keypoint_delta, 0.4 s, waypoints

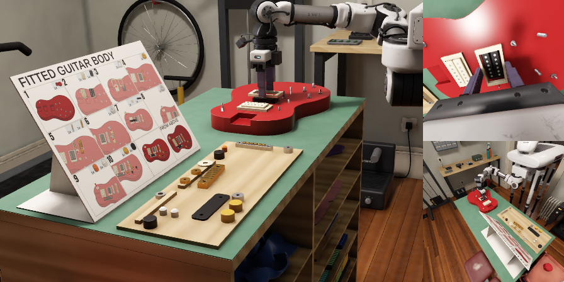R 140 380 1538, 1 100 0, 46 0 89, 49. Base. Camera 1335, -2 32 95, 100 5 0

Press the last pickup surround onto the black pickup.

R500503499505500508497500492 B500500500
